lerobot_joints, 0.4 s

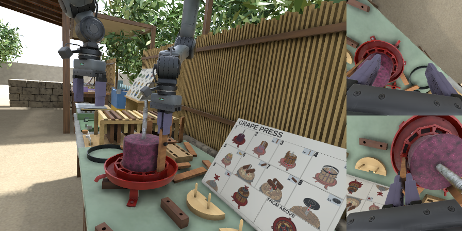R joints 0 10 -69 86 -15 -76 -145, 155 47 225, -1 0 -100, 76 -65 0, 11. L joints 57 13 -98 77 -67 -27 21, 400 40 310, 0 0 -100, 78 -63 0, 94. Torso joints 786. Base. Camera 228 695 396, -15 -97 -18, -99 14 9
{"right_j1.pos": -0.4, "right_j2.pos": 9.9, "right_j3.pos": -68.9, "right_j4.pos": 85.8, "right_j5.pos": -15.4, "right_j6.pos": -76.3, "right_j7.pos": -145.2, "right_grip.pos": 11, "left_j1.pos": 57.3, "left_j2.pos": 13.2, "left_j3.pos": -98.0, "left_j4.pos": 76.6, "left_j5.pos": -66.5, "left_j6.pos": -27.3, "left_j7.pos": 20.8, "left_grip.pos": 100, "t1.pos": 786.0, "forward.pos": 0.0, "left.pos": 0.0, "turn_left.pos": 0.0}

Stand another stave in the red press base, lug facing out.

{"right_j1.pos": 0.3, "right_j2.pos": 9.4, "right_j3.pos": -69.6, "right_j4.pos": 83.4, "right_j5.pos": -15.1, "right_j6.pos": -74.6, "right_j7.pos": -144.9, "right_grip.pos": 0, "left_j1.pos": 57.3, "left_j2.pos": 13.3, "left_j3.pos": -98.0, "left_j4.pos": 76.7, "left_j5.pos": -66.6, "left_j6.pos": -27.3, "left_j7.pos": 20.8, "left_grip.pos": 100, "t1.pos": 785.9, "forward.pos": 0.0, "left.pos": 0.1, "turn_left.pos": 0.0}
